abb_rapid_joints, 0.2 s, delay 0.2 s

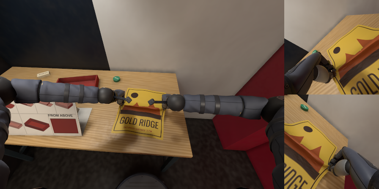R joints 71 41 -99 113 29 -72 89, 518 -131 874, 2 0 -100, 100 -4 2, 0, tips 13 39 125, 18 52 126, 2 48 126, -12 47 122, -27 49 109. L joints 87 38 -117 106 36 -50 83, 551 125 873, 2 0 -100, -98 22 -2, 0, tips 15 -38 124, 20 -49 125, 3 -45 125, -13 -47 122, -28 -49 109. Torso joints 731. Base. Head 0 49. Camera 128 0 1440, 66 0 -75, 0 -100 0
T_ROB_R: MoveAbsJ [71.4,41.3,-98.7,113.2,29.1,-72.2,88.7], vmax, fine, tool0;
T_ROB_R: g_MoveTo 0.0;
T_ROB_R: Set_thumb [12.9,39.3,124.9];
T_ROB_R: Set_index [17.8,51.7,125.7];
T_ROB_R: Set_middle [1.8,48.4,126.0];
T_ROB_R: Set_ring [-12.3,47.0,121.7];
T_ROB_R: Set_little [-27.1,48.8,108.7];
T_ROB_L: MoveAbsJ [87.4,38.3,-117.3,106.0,35.7,-49.7,83.4], vmax, fine, tool0;
T_ROB_L: g_MoveTo 0.0;
T_ROB_L: Set_thumb [15.1,-37.6,124.4];
T_ROB_L: Set_index [20.2,-49.5,125.3];
T_ROB_L: Set_middle [2.8,-45.2,124.7];
T_ROB_L: Set_ring [-12.9,-47.2,121.7];
T_ROB_L: Set_little [-27.9,-48.6,109.4];
Set_torso [731.3];
Set_base [0.0,0.0,0.0];
Set_head [-0.1,48.8];

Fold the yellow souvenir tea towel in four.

T_ROB_R: MoveAbsJ [71.8,41.5,-98.3,113.7,29.6,-72.6,88.4], vmax, fine, tool0;
T_ROB_R: Set_thumb [18.4,70.7,110.6];
T_ROB_R: Set_index [19.6,34.9,118.6];
T_ROB_R: Set_middle [4.6,39.1,120.7];
T_ROB_R: Set_ring [-12.3,47.5,121.7];
T_ROB_R: Set_little [-27.2,48.9,108.7];
T_ROB_L: MoveAbsJ [88.0,38.5,-117.1,106.5,36.5,-50.1,82.9], vmax, fine, tool0;
T_ROB_L: Set_thumb [18.3,-66.5,111.1];
T_ROB_L: Set_index [19.4,-33.0,118.1];
T_ROB_L: Set_middle [4.7,-38.8,121.2];
T_ROB_L: Set_little [-27.8,-48.6,109.4];
Set_head [-0.1,49.0];
